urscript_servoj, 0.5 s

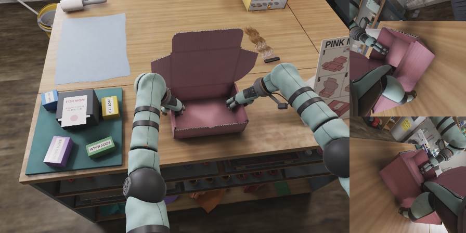R joints 90 19 -57 13 131 -82 -69, 695 -98 881, 22 -3 -97, -1 100 -4, 28, tips 13 28 104, 18 69 106, 3 68 105. L joints 81 20 -14 28 83 -98 -57, 693 160 882, 22 22 -95, 0 97 22, 27, tips 13 -28 103, 18 -67 105, 3 -69 105. Torso joints 211. Base. Camera 223 208 1606, 53 -8 -84, -13 -99 1
servoj([1.5672, 0.3278, -0.9886, 0.2248, 2.2814, -1.4314, -1.2001]) # right
rq_move(165) # right
set_thumb([0.013, 0.028, 0.104]) # right
set_index([0.018, 0.069, 0.106]) # right
set_middle([0.003, 0.068, 0.105]) # right
servoj([1.4115, 0.3432, -0.2363, 0.4876, 1.4543, -1.7168, -0.9905]) # left
rq_move(168) # left
set_thumb([0.013, -0.028, 0.103]) # left
set_index([0.018, -0.067, 0.105]) # left
set_middle([0.003, -0.069, 0.105]) # left
set_torso([0.211])
set_base([0.000, 0.000, 0.0000])

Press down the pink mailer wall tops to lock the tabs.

servoj([1.5733, 0.3159, -0.9858, 0.1966, 2.2859, -1.4376, -1.2127]) # right
rq_move(73) # right
set_thumb([0.013, 0.007, 0.104]) # right
set_index([0.018, 0.077, 0.105]) # right
set_middle([0.003, 0.075, 0.105]) # right
servoj([1.4129, 0.3415, -0.2373, 0.4810, 1.4526, -1.7124, -0.9949]) # left
rq_move(42) # left
set_thumb([0.012, -0.006, 0.104]) # left
set_index([0.019, -0.098, 0.100]) # left
set_middle([0.003, -0.077, 0.105]) # left
set_base([0.000, 0.000, -0.0002])
